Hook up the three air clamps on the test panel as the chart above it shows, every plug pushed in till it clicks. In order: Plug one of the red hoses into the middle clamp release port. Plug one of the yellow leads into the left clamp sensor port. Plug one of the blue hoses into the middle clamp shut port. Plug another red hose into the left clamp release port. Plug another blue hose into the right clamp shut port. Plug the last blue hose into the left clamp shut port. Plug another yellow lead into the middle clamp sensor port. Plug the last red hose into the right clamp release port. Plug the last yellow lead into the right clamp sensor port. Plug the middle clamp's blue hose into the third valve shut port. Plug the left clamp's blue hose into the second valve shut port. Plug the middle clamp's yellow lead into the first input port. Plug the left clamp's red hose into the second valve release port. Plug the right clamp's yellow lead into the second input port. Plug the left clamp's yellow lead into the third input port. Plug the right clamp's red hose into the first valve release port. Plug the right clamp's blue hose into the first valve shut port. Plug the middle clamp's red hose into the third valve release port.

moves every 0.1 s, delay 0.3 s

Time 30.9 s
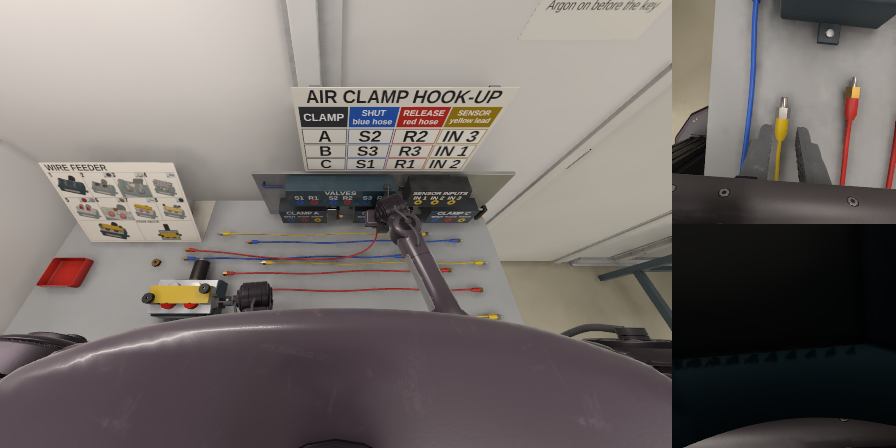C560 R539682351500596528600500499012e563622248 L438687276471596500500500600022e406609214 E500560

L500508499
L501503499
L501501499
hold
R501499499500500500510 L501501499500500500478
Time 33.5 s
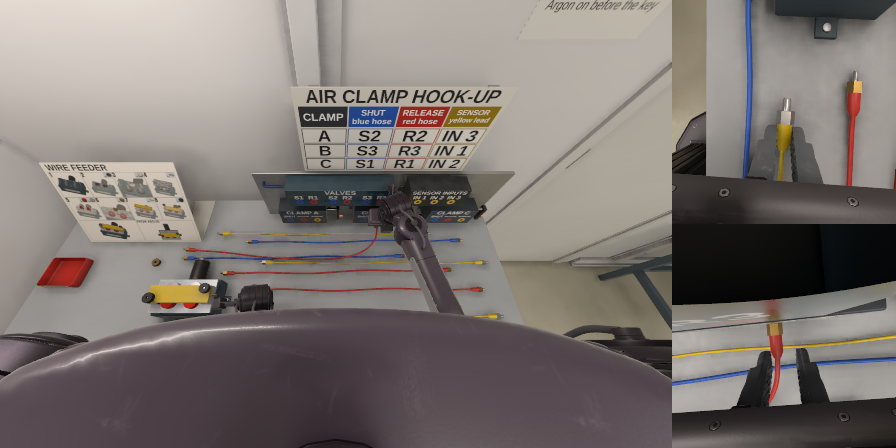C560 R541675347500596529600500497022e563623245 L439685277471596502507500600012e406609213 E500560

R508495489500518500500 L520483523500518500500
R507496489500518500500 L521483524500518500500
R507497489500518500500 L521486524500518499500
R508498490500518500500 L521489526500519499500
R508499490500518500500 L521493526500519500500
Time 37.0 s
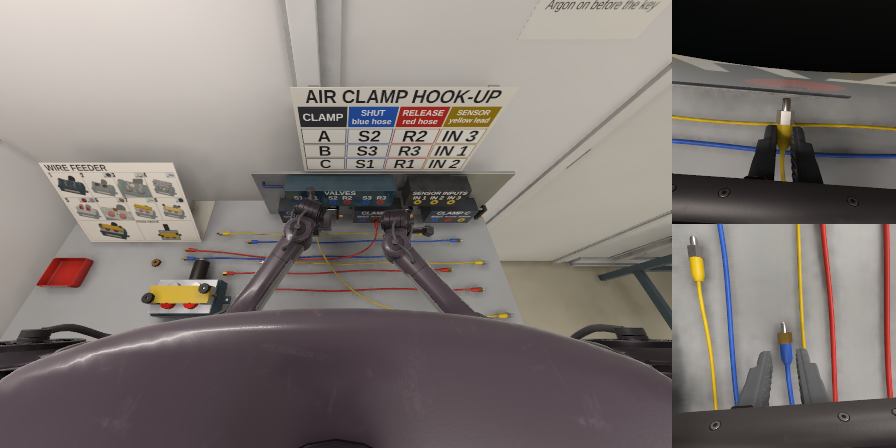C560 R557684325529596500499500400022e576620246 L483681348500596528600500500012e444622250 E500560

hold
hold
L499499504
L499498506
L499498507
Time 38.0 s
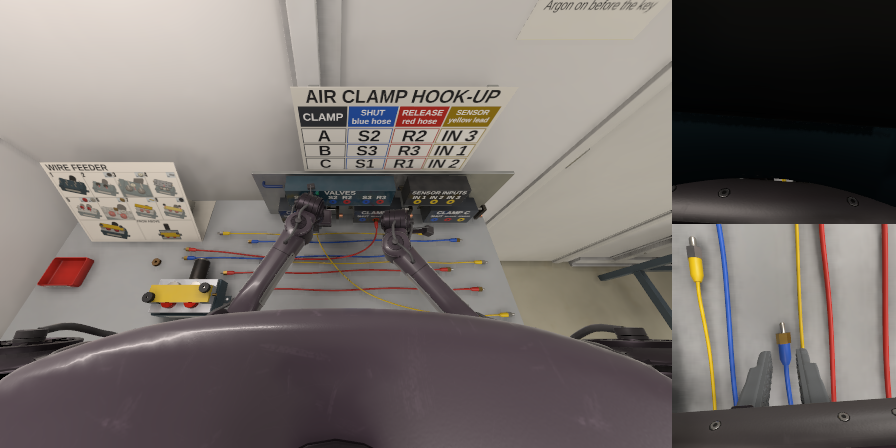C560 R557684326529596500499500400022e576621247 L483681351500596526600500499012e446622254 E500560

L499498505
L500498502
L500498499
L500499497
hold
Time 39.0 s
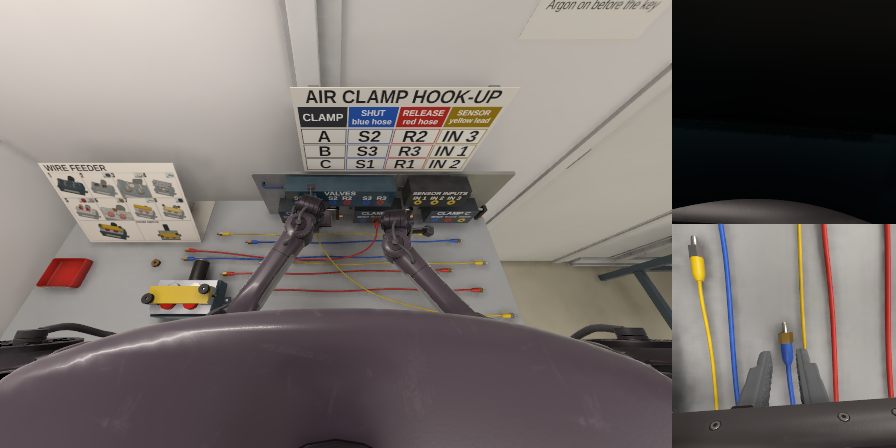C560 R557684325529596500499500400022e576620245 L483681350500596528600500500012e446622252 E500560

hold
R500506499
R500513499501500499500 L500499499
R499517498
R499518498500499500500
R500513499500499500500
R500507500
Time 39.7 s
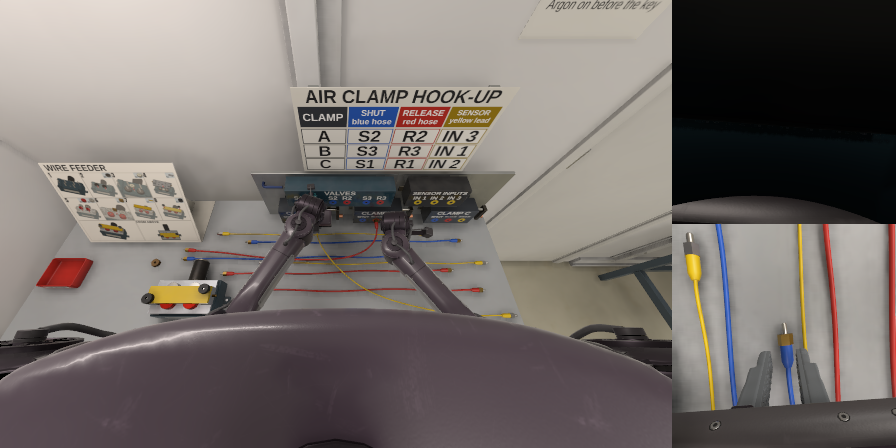C560 R557688325529596500499500400022e574621245 L483681350500596528600500500012e446622253 E500560

R500503500
hold
hold
R500503499501500500477 L500499499500500500510
hold
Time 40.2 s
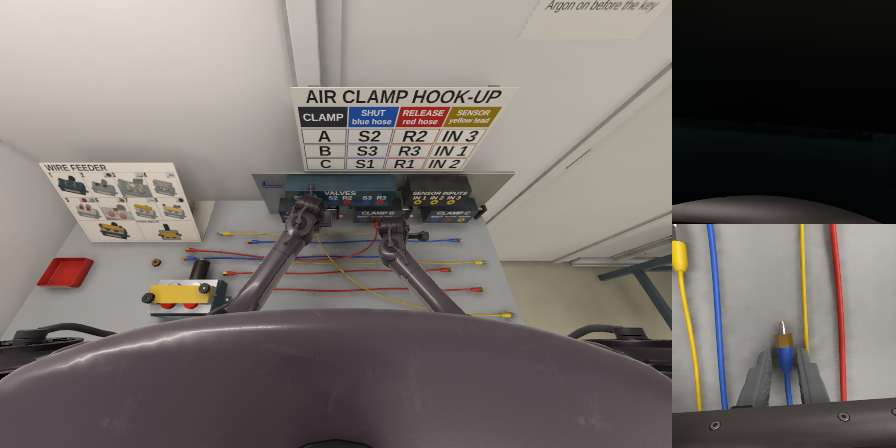C560 R557693325529596500500500400023e571622245 L483681351500596528600500500012e446622253 E500560

hold
hold
hold
hold
hold
hold
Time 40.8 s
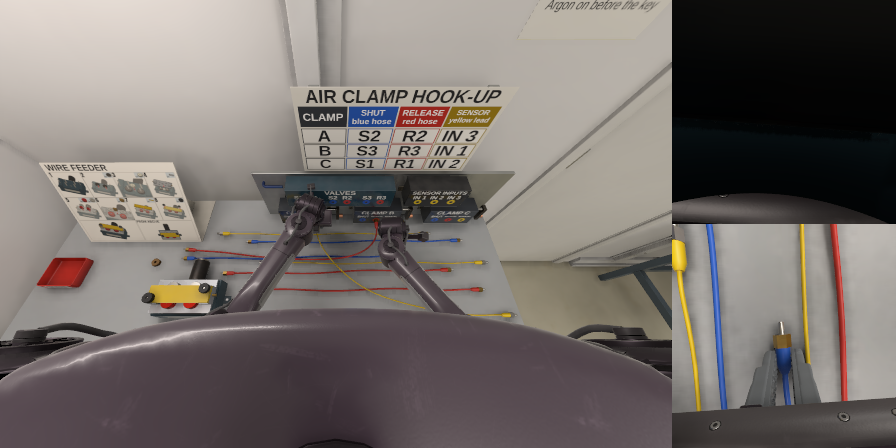C560 R557693325530596500500500400013e571622245 L483681351500596528600500500022e446622253 E500560

hold
L499499500
L498499500
hold
hold
hold
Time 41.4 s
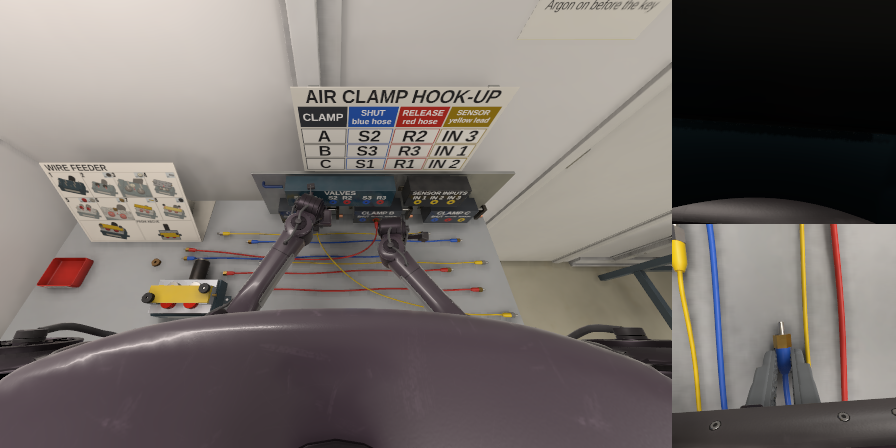C560 R557693325530596500500500400012e571622245 L483681351500596528600500500022e446622253 E500560

R499495500500498500500 L498496497
R497488500500496500500 L497491495
R495476501500494500500 L494484491500499500500
R492466501500491500500 L491480487500498500500
R490463502500488500500 L487480483500495500500
R489466502500485500500 L484483481500491500500
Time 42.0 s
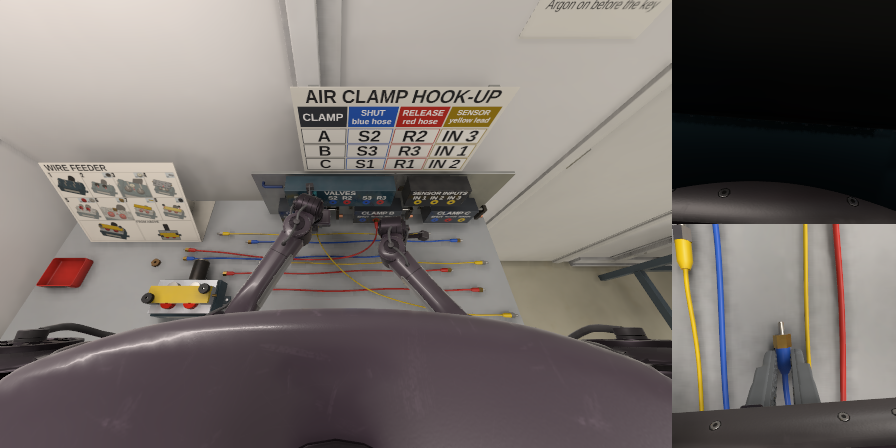C560 R557691325530596501503500400012e573621245 L482679350500596528600500500022e445622252 E500560

R489475503499484500500 L482488480500486500500
R488484504499483500500 L481492479500483500500
R488490504500483500500 L480495478500482501500
R488494503500482501500 L479496477500481501500
R488496503500482501500 L479497477500481500500
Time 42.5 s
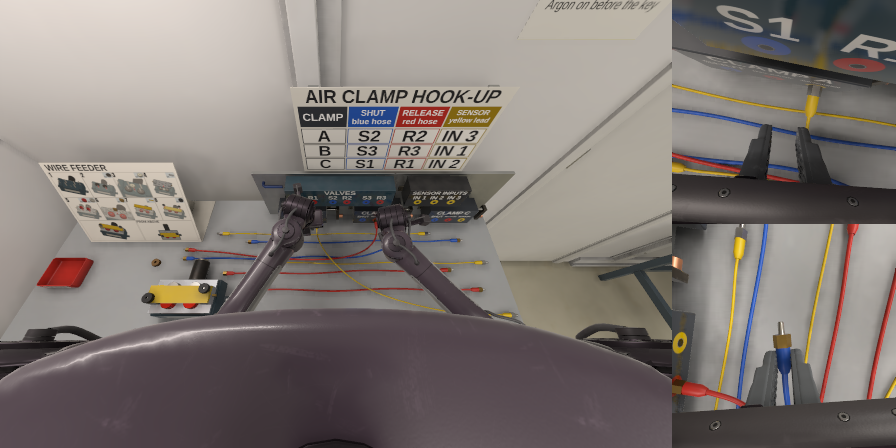C560 R552674327528596508527500404012e581619247 L475670341496596528599500514022e437623245 E500560

R488497503500482500500 L479497477500482500500
R488497504500482500500 L479498477500482500500
R488498504500482501500 L479499477500481500500
R488499504500482501500 L479499477499481501500
R487500504501482500500 L478500477500482501500
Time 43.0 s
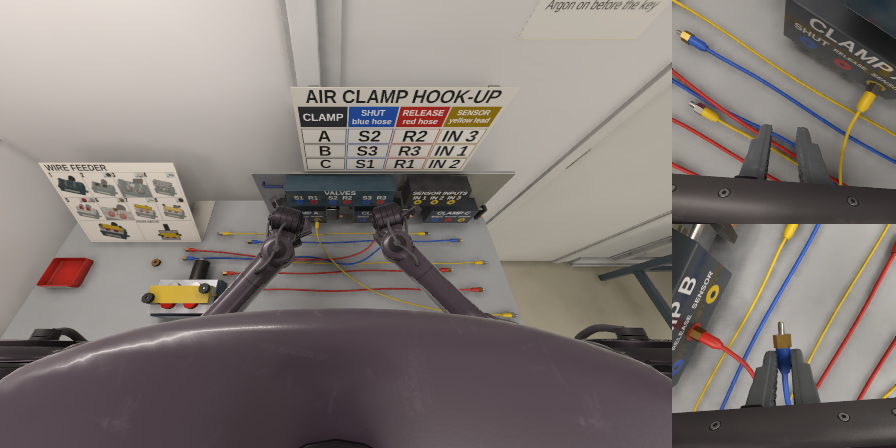C560 R545671330524596517558500418012e580619245 L464668329487596525588500547022e424621240 E500560

R487500504501482500500 L478500477500482500500
R488501503500482500500 L479500476500481500500
R489501504500482500500 L479502477500481500500
R490502504500482500500 L479505478500482501500
R490503504500482500500 L480508479499482501500
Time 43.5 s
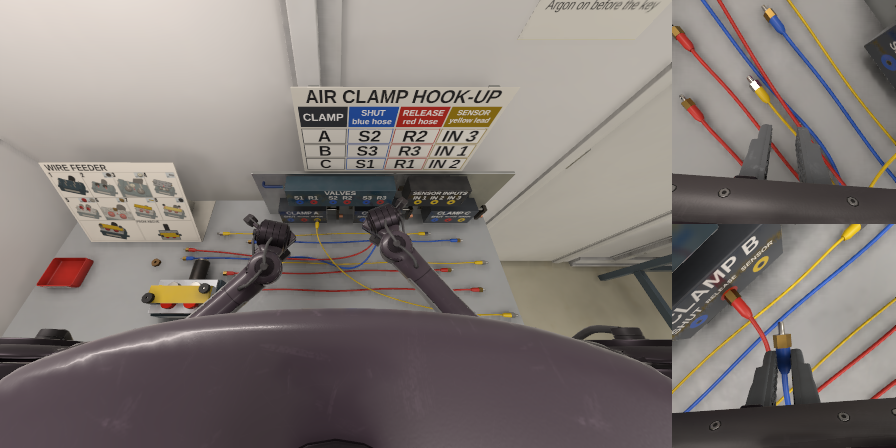C560 R538671333515596524584500446012e576621242 L451668316478596518563500577022e411615235 E500560

R490504504500482500500 L481510480500481500500
R490506506500483500500 L481512480500481500500
R490508508500485501500 L481513480500482501500
R491510511500488501500e490501509 L482514481500483501500
R491512513500491500500e493500514 L484515483500484501500
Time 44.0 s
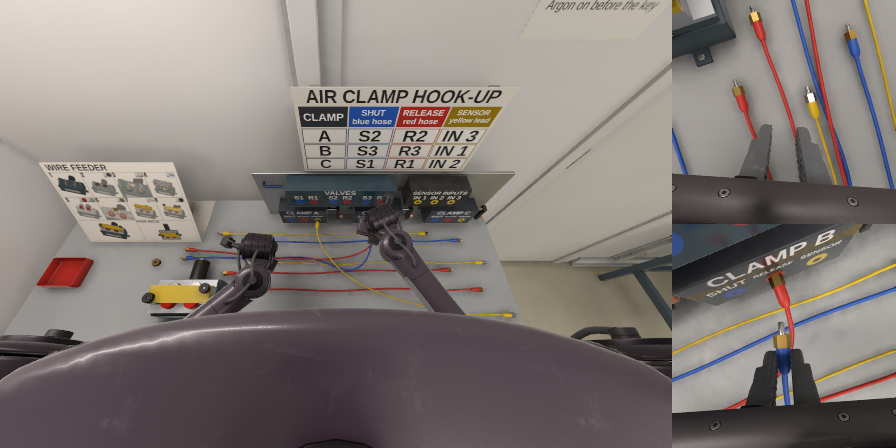C560 R532673336507596528598500478012e570622240 L440672305473596509532500595022e407613228 E500560

R493513513500494500500 L489516488500487500500
R494512512500495501500 L493516492500491500500
R496508509 L497513495500495500500
R498505505500498500500 L500508497500498500500
L500504499500499501500
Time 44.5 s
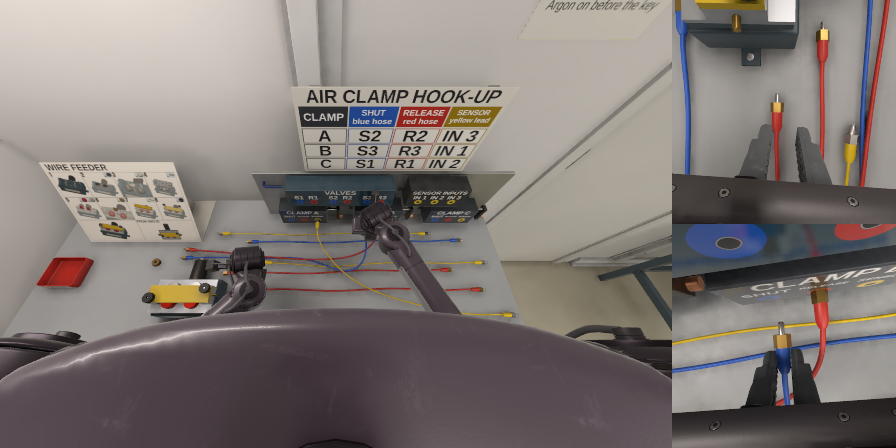C560 R528679342501596528600500496012e566622245 L432680297471596501505500600022e410613222 E500560

R500500500
hold
hold
L501499499
hold
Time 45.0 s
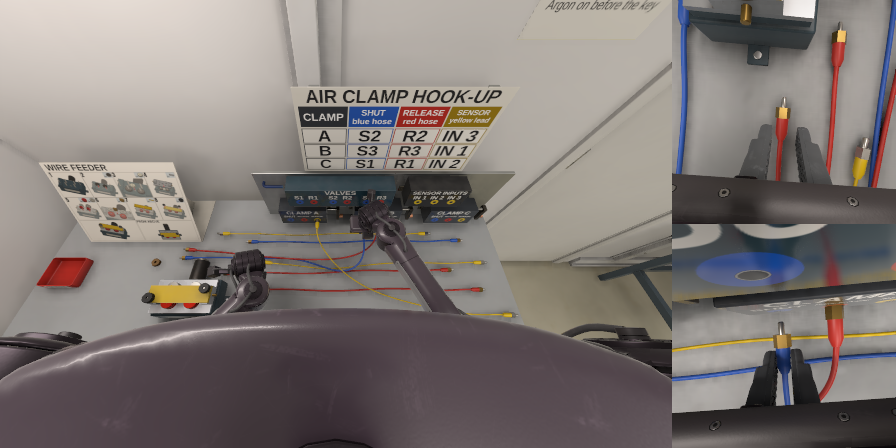C560 R526682345500596528600500499012e565622248 L431684296470596500500500600022e413615221 E500560

hold
R501498502501500500500
R501498506
R501498509
R500498509
R500498509
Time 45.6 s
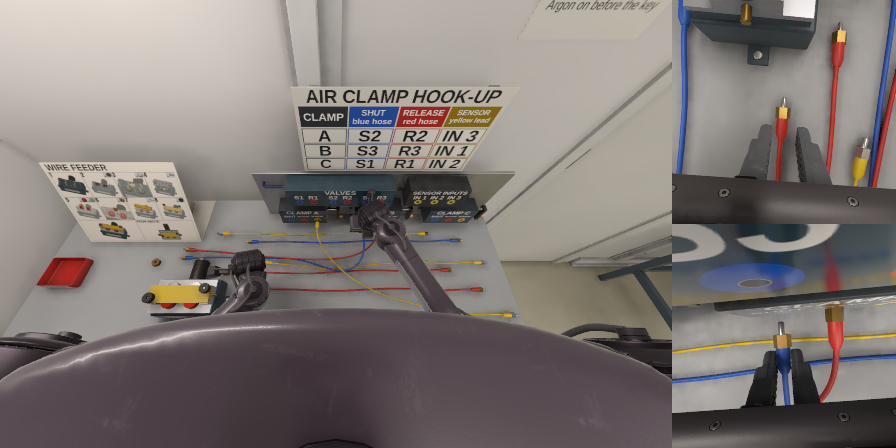C560 R526682346500596529600500499012e565622248 L431684296470596500500500600022e413615221 E500560

R501498510
R501498511
R501498513502500500500
hold
hold
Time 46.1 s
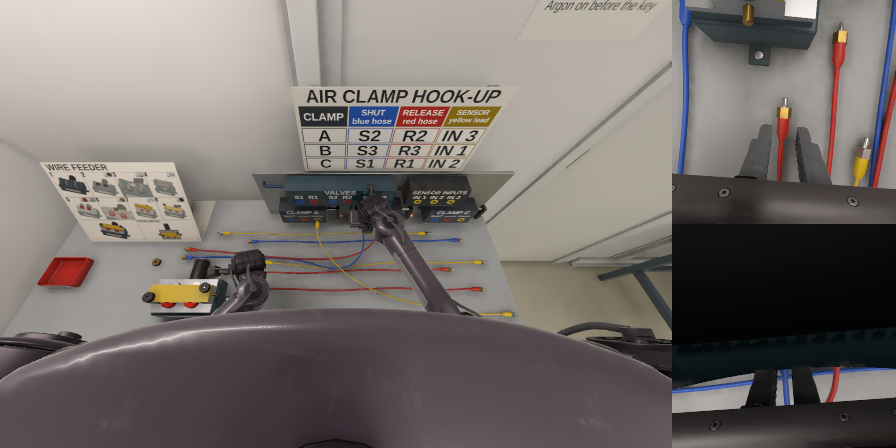C560 R526681350500596527600500500012e563622253 L431684296471596500500500600022e413615222 E500560

R501498506
R501498503
R501499500
R501499498
hold
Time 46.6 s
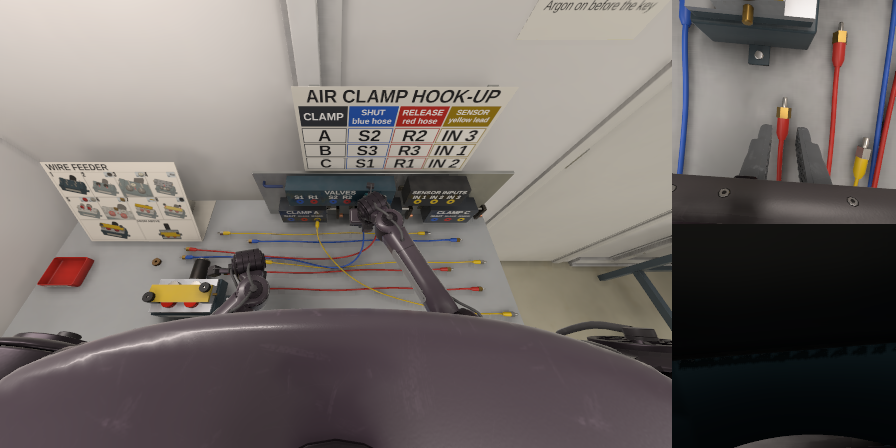C560 R526681352500596527600500500012e562621254 L431684297471596500500500600022e413615222 E500560

R500499498
hold
hold
hold
hold
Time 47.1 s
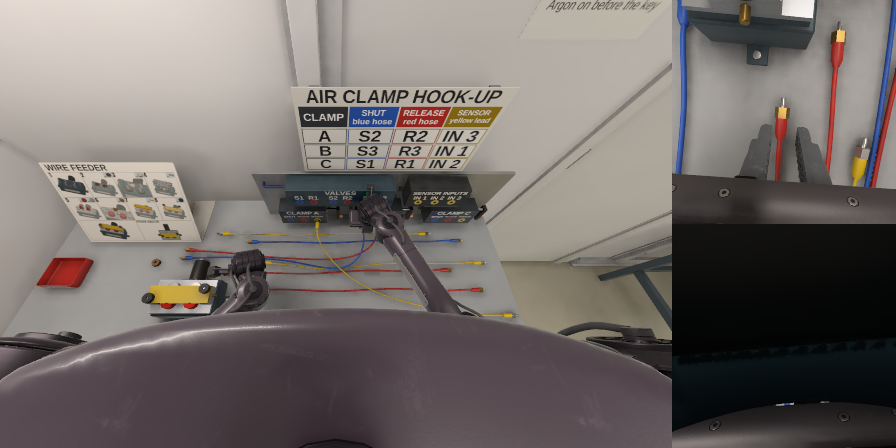C560 R526681350500596529600500500012e563622252 L431684296471596500500501600022e413615221 E500560

hold
hold
hold
hold
hold
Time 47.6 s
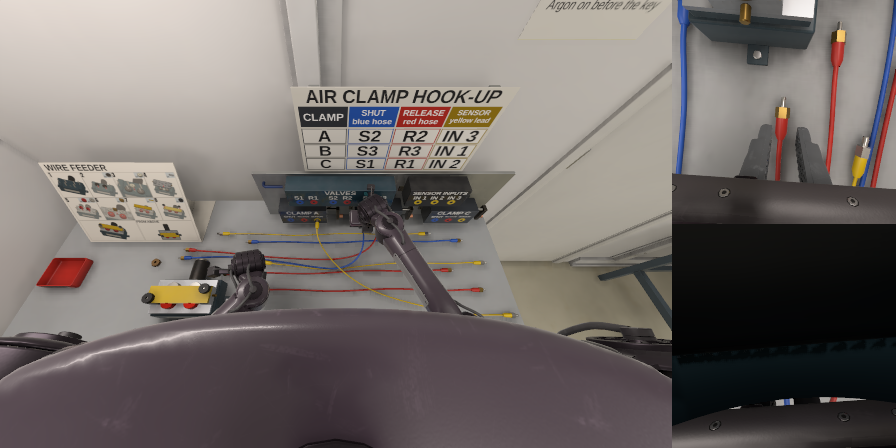C560 R526681350500596529600500500012e563622252 L431684295470596500500501600022e413615221 E500560

hold
hold
R501499498 L499506498
L499513498
L500517498501500499500
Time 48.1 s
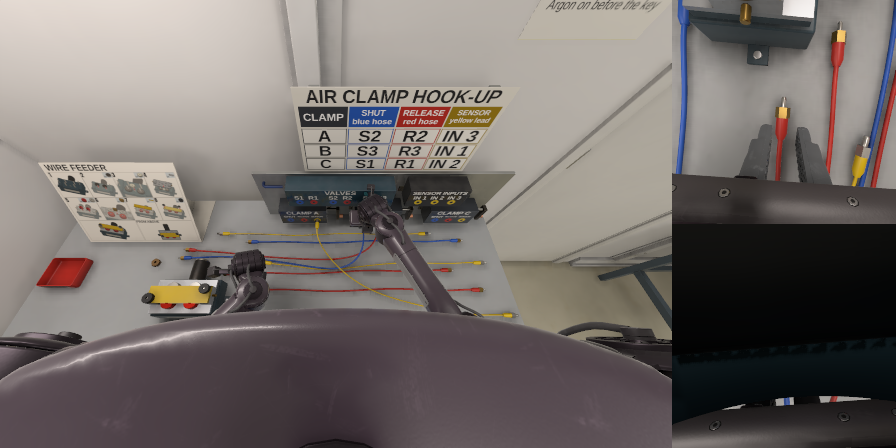C560 R526681350500596529600500500012e563622251 L431684295470596500500501600022e413615221 E500560

L500518498
L500514497
L500508498
L500503499
hold
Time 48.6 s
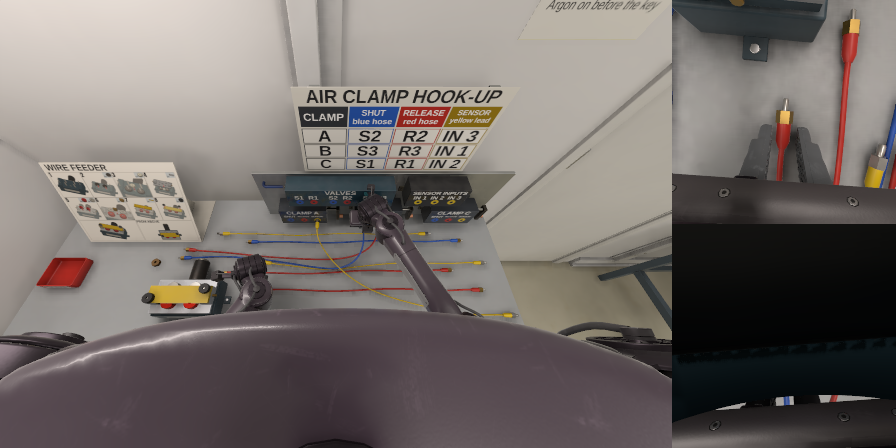C560 R526681350500596529600500500012e563622251 L430693295471596500500500600022e423618216 E500560

R501499499500500500510 L501500499500500500478
hold
hold
hold
hold
hold
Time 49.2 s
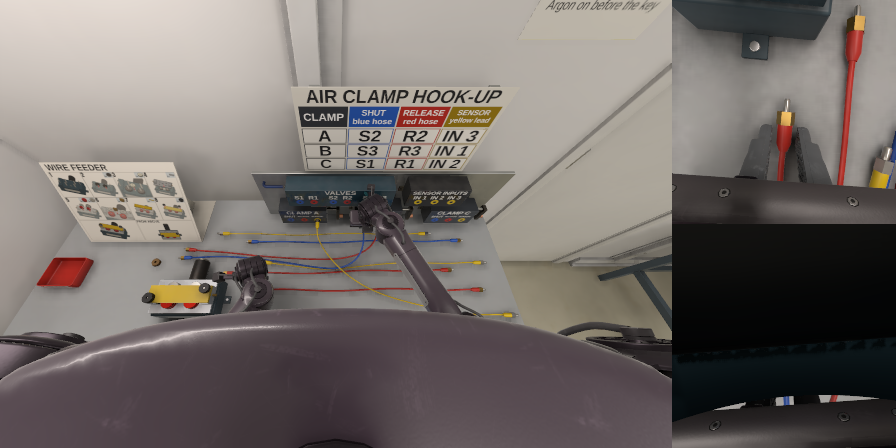C560 R526682350500596529600500500015e563622252 L431693295471596500500500600022e424618216 E500560

hold
R500499499
hold
hold
hold
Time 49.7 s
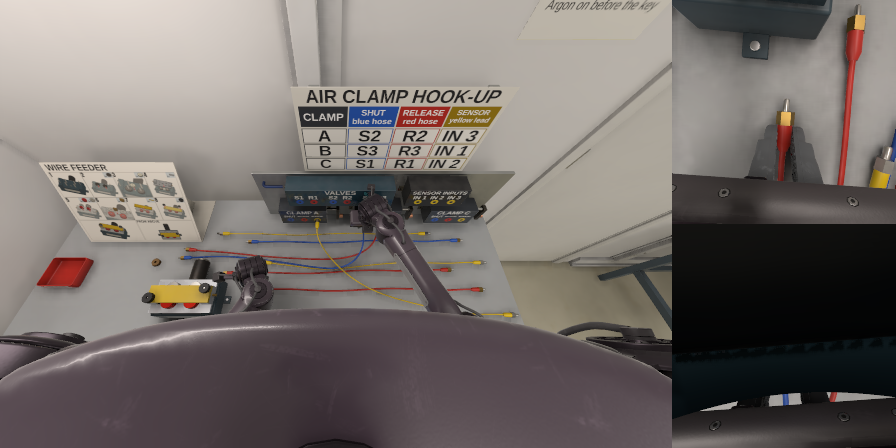C560 R526681351500596529600500500022e563622252 L431693295471596500500500600012e424618216 E500560

hold
R502496499 L500496499500501500500
R504491498 L500491500500502500500
R507485497 L501483500500504500500
R511479496 L502476501500506500500
R518477496502500500500 L505474504500508500500
R525478497504500500500 L508476507500511500500
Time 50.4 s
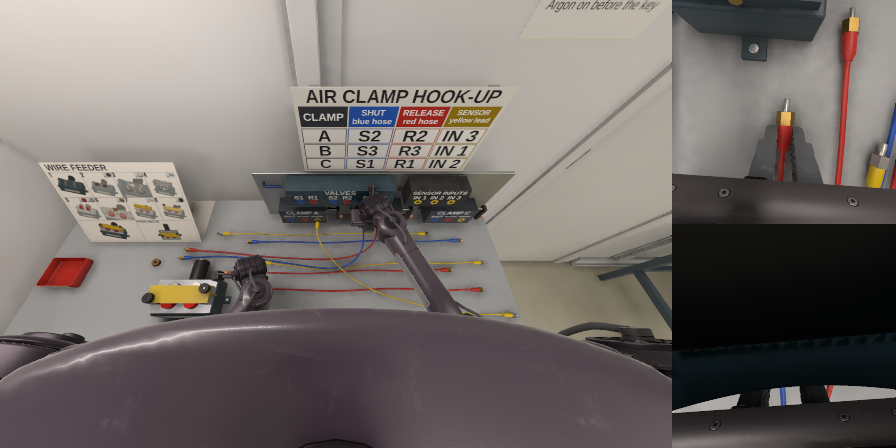C560 R528678350500596529600500500022e563622250 L431690295471596501503500600012e420617217 E500560

R535482497505500500500 L512479511500515500500
R541487498507500500500 L516482513500517500500
R546493498508500500500 L518483515500518500500
R549497498509500500500 L518484516500519500500
R549500498509500500500 L518486517500518500500
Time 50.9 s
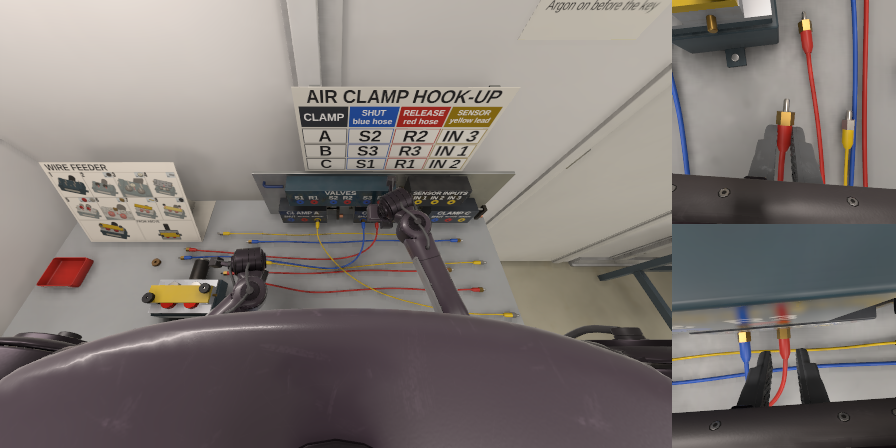C560 R541668349500594535600500500022e566623244 L435678299472596507524500597012e410613221 E500560

R548503498509501499500 L518489517500518500500
R546506499509501499500 L518492518500518499500
R544509499508500500500 L519495519500519499500
R537514498507500500500e510497493 L520498520500519500500
R529519498505500500500 L520499520501518500500
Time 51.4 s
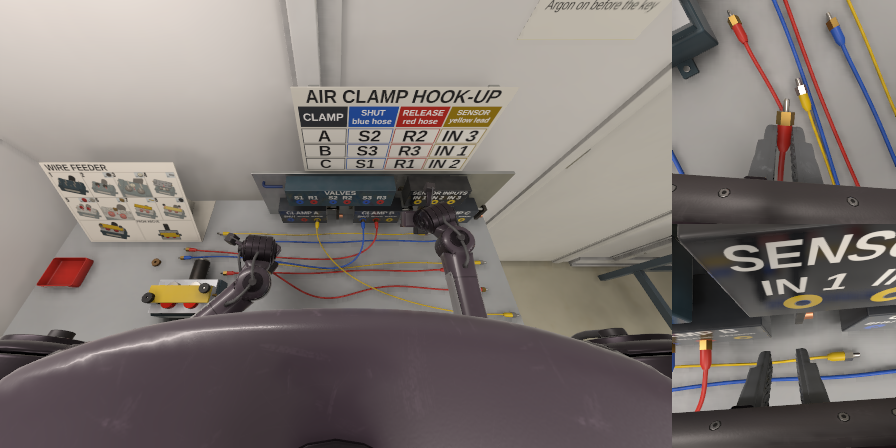C560 R570668348501586552600500499022e569622230 L445671310477596517558500581012e410614229 E500560

R521520499504500500500 L520500520500518499500
R513518499 L519500520500519499500
R507513498 L519502519500519500500
R504508498 L518504519501518500500
L517506519501518500500
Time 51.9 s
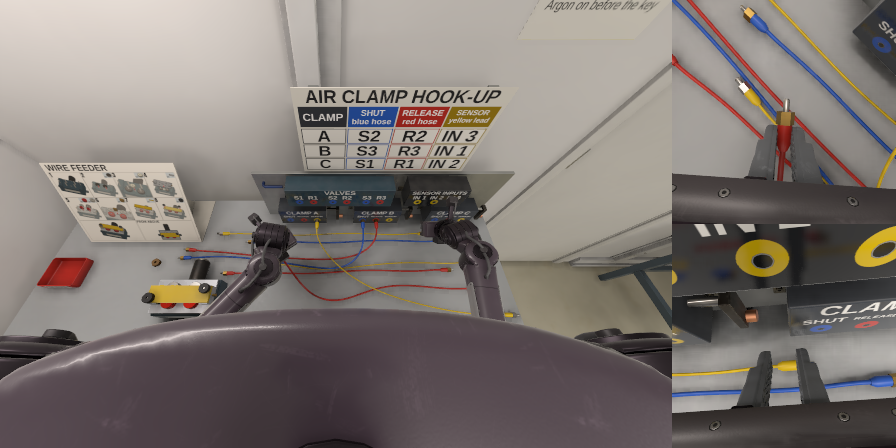C560 R584678348500581559600500500022e573621228 L456671322484596523583500555012e420619232 E500560

R500500499 L517508518500519499500
L517509518500519499500
L516510518500518500500
L513510519500516500500
L510510519500513500500
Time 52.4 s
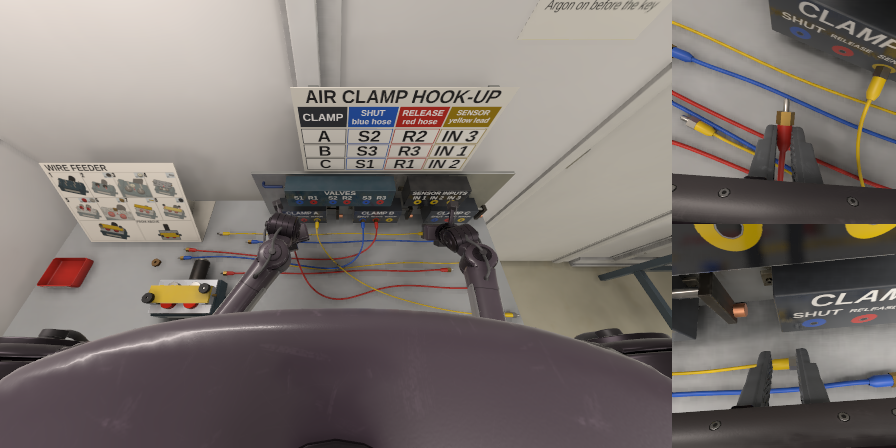C560 R585681348500581559600500500022e573621228 L465674332493596527597500526012e430622235 E500560

L507510518501509499500
L503509515501506499500
L501506511
L499503506500502500500
hold
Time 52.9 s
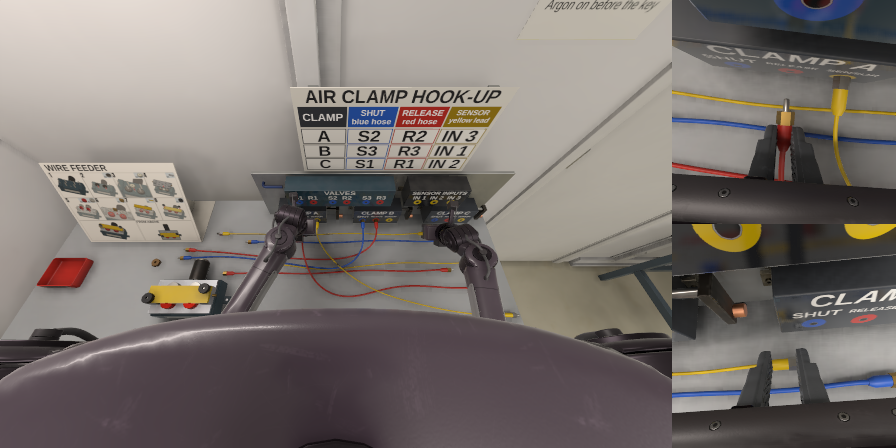C560 R585681348500581559600500500022e573621228 L471680342500596528600500501012e439623241 E500560

L499499500
hold
hold
hold
hold
hold
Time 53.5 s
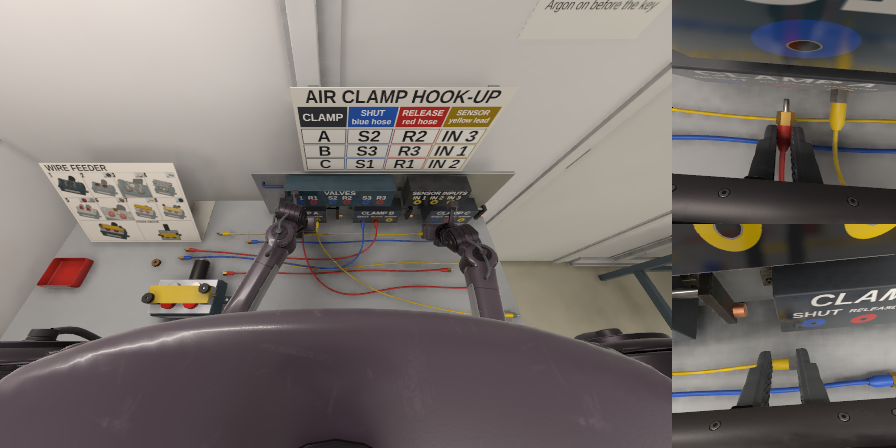C560 R585681348500581559600500500022e573621228 L471682345500596528600500499012e442623244 E500560

R498499499
hold
R499499499
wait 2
L498499502500499500500
L498499505
L498499507
L499499507
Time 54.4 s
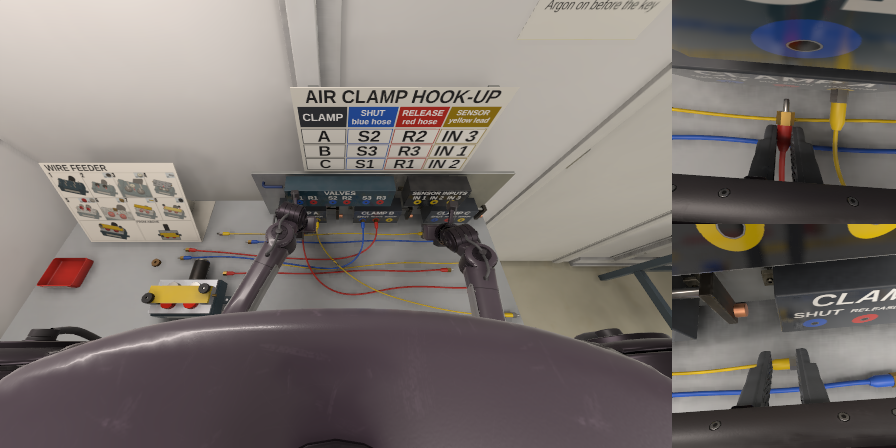C560 R585681348500581559600500500022e573621228 L471682345500596528600500499012e442623244 E500560

L499498507
L499498506
L499498508
L499498510
L499498511
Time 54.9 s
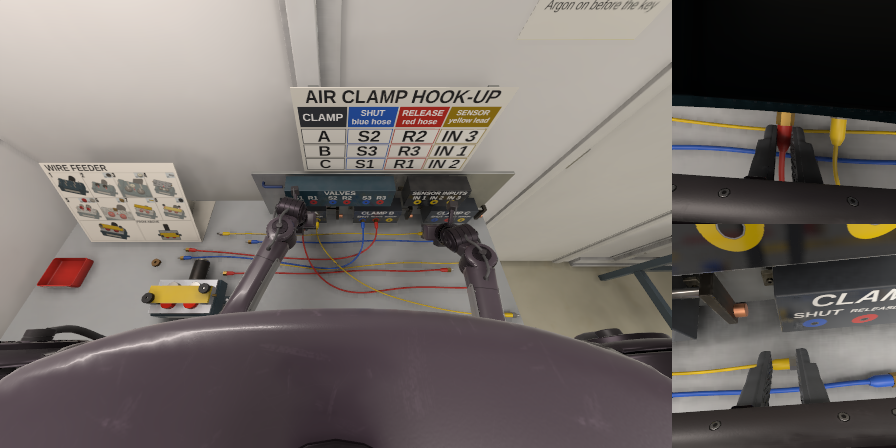C560 R585681348500581559600500500022e573621228 L471682349500596528600500499012e443623247 E500560

L499498511
L499498511
hold
L499498504
L499499502
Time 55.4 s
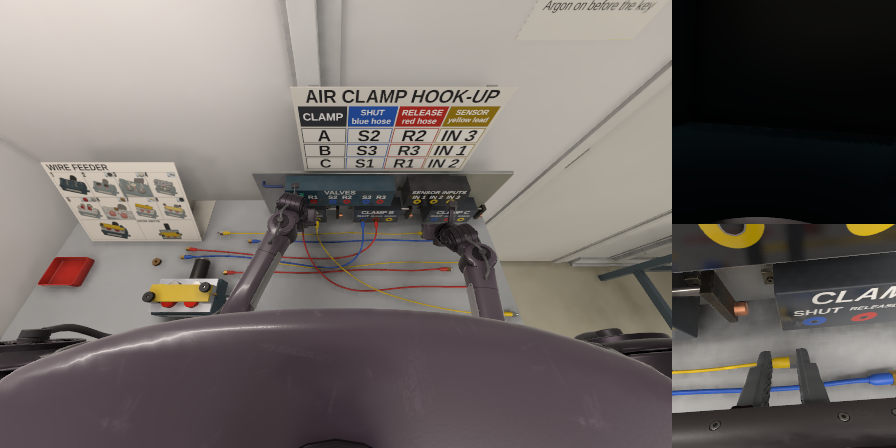C560 R585681349500581559600500500022e573621229 L471682352500596526600500499012e444622251 E500560

L499499499
L499499497
L499499496
L499499497501500500500
hold
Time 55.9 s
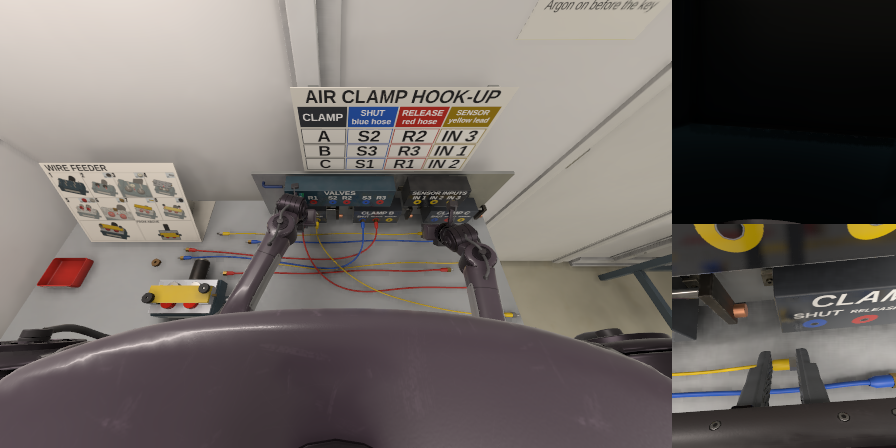C560 R585681348500581559600500500022e573621228 L471682351500596528600500500012e444622249 E500560

hold
L499499498
L499499499500500500510
hold
hold
hold
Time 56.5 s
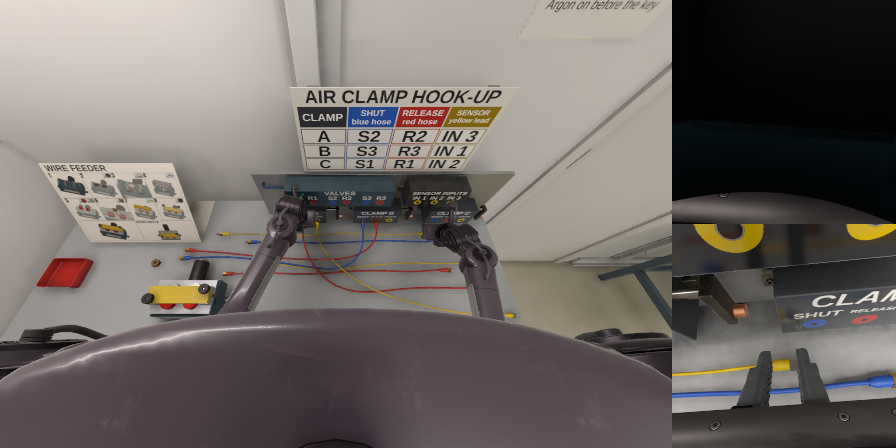C560 R585681348500581559600500500022e573621227 L471682351500596529600500499012e443622248 E500560

hold
hold
R499505503
R498511506
R498515508
R499517508501501500500
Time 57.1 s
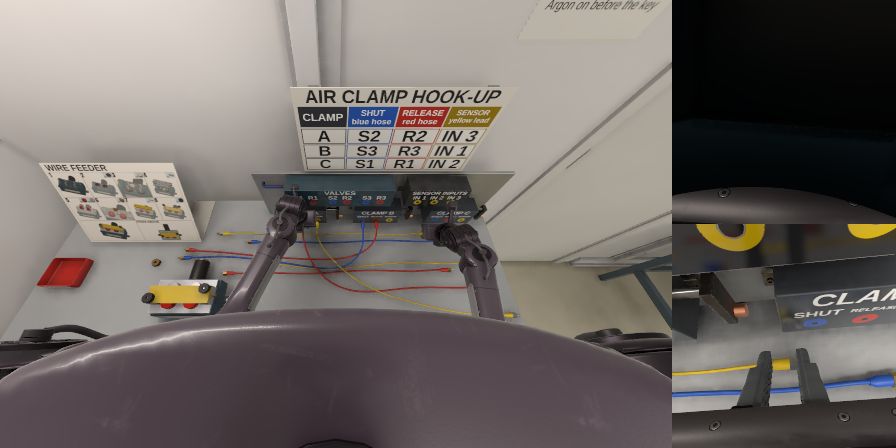C560 R585681348500581559600500500022e573621229 L471682351500596529600500500022e443622249 E500560

R499516506
R499513504
R499509502
R499506501
R499503498
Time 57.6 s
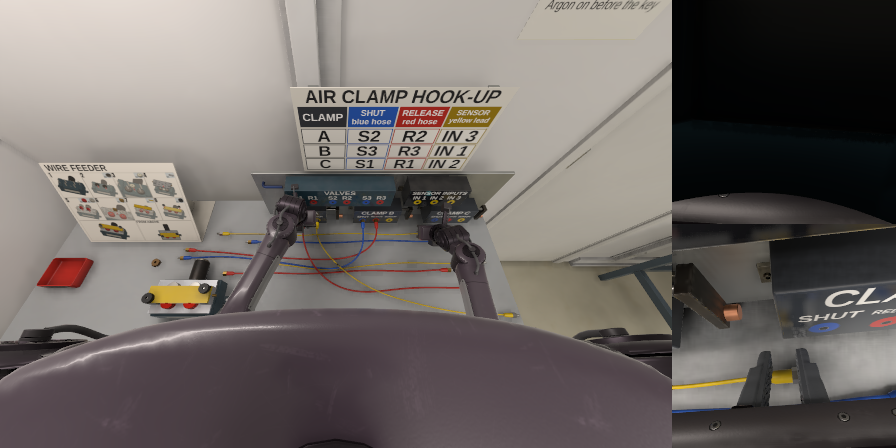C560 R584689352501581559600500499022e573622233 L471682351500596529600500500022e443622248 E500560

R499500493
R499500487
R500500484
R500499484
R499499484
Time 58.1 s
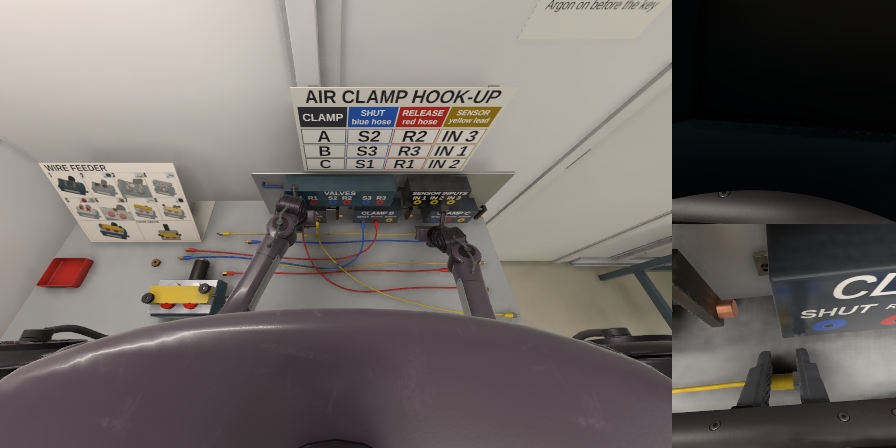C560 R584692352501581559600500499022e573622233 L471682351500596529600500500022e443622248 E500560

R499500486
R499500491
R500499495
R500499498
hold
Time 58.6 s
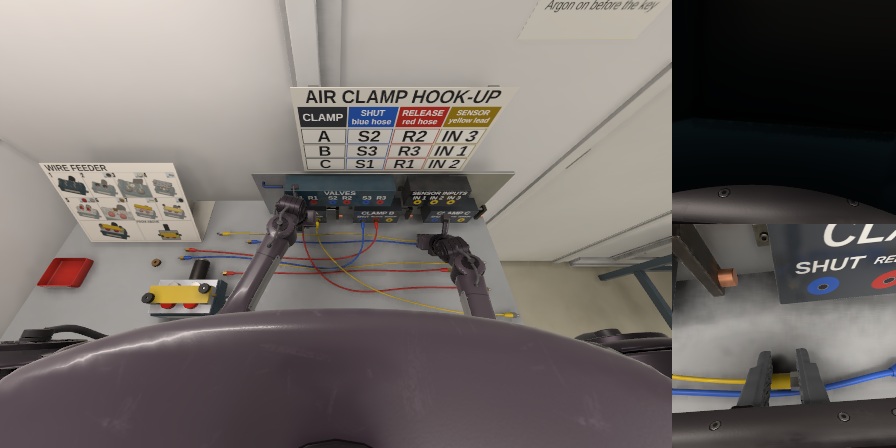C560 R584692344501581559600500499022e573621226 L471682351500596529600500500022e443622249 E500560

hold
R499499499
hold
R499496499 L499496498
R499492499 L499492497
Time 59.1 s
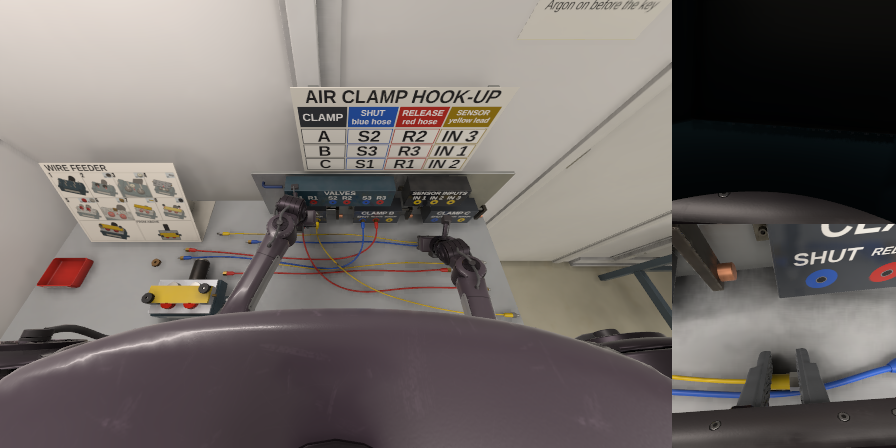C560 R584693343501581559600500499022e573621225 L471682351500596529600500500022e443622249 E500560

R501487499500501500500 L496486492502498500500
R502483498499504500500 L492481485503495499500
R504481498498508500500 L486478477504491498500
R506483498497512501500 L481478470506487497500
R508486498497515501500 L478480465506485497500
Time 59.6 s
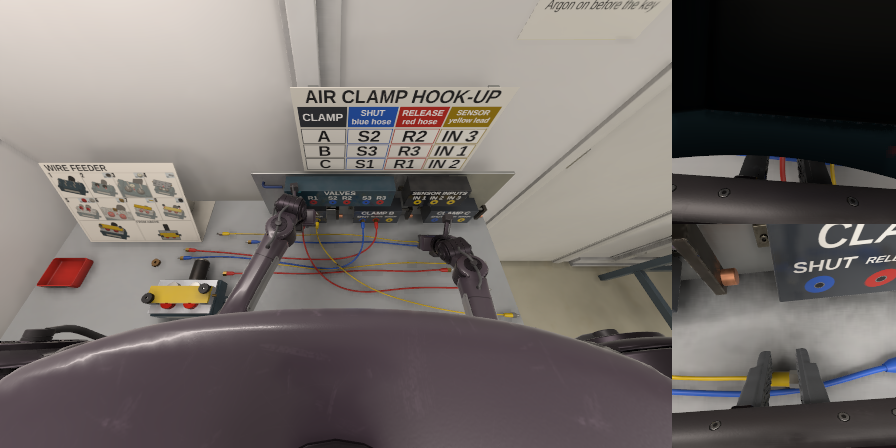C560 R585690343501581559600500498022e573621224 L470678349500596530600500501022e442623246 E500560

R510487498496516501500 L476481463506484497500
R511489497496517501500 L474481462507483497500
R511490497496518501500 L474482461507483497500
R511493496496518501500 L472485460506483498500
R512494497496517502500 L471489460506482498500
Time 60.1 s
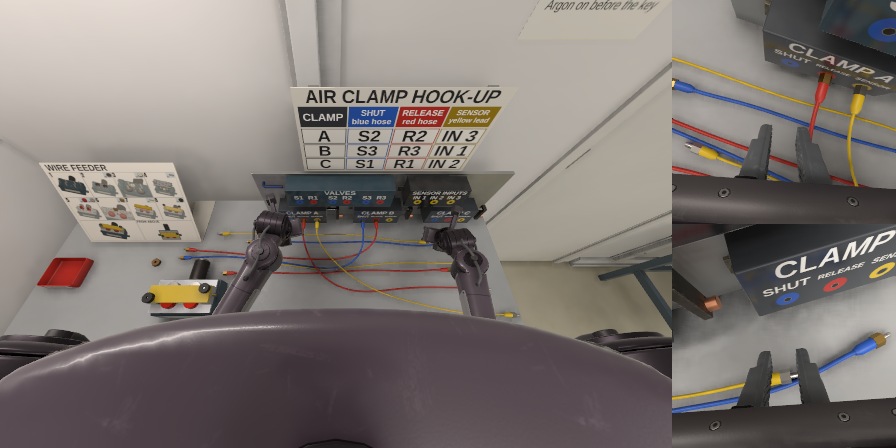C560 R589682343513584553597501475022e570621225 L460667333496592539597494524022e431622228 E500560

R514496498496517502500 L468493460505482498500
R515498498496518502500 L466497459503482499500
R515499497497518502500 L465499458503481500500
R515499497497518503500 L465501458503481500500
R514501497497517503500 L464503458502481499500e497471463
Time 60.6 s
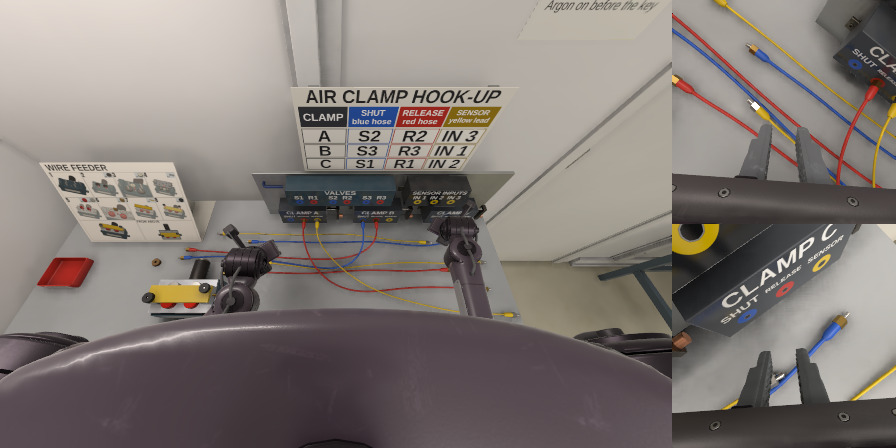C560 R597678341526589538581501442022e572622232 L443659310485587547581484556022e407606207 E500560

R514502497497517503500 L464505460502481499500
R514504497497518503500 L464510462501481499500
R514506498498518504500 L465515465500482499500
R512508499498518504500 L466522468498482498500
R511508499498517504500 L467526471497482497500
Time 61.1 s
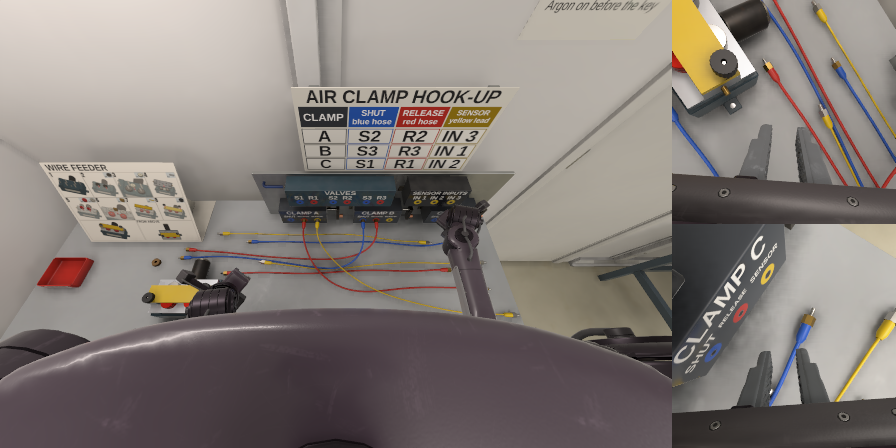C560 R604679340531592524560501420022e573622238 L426660290473586543559480578022e404593192 E500560

R511507499499516503500 L469528473497483497500
R509506498499514503500 L473528474497484498500
R506504498499509502500 L479526479498487498500e516507496
R504502499499505501500 L485523486499490498500
R502500499500503501500 L492517492499494499500
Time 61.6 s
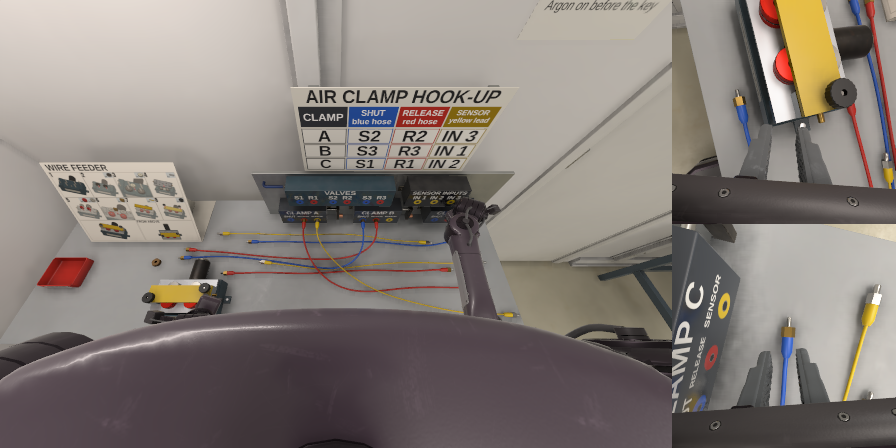C560 R610683340530595511530501405022e573621248 L408673273464588529529481594022e413585179 E500560

L497511497
hold
L500501499
hold
R500500499
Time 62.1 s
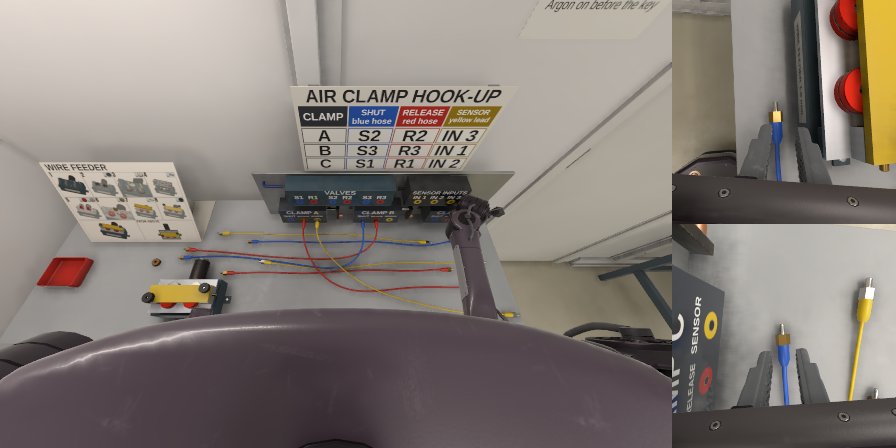C560 R612684340528596506520501402022e572620251 L401684267462590521513483598022e419588178 E500560

hold
R499505499500501500500
R499511500499502499500
R499517500
R500519500500501500500
R499516499
